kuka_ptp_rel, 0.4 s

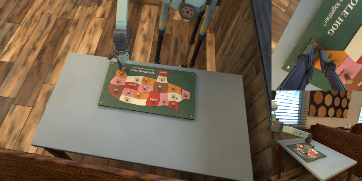R joints 108 105 -103 117 -82 72 62, 497 -342 38, 0 0 -100, 83 56 0, 12. Torso joints 605. Base. Camera 1260 -143 1069, -51 -8 -86, -16 99 0

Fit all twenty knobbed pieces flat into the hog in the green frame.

GRIP(27.4)
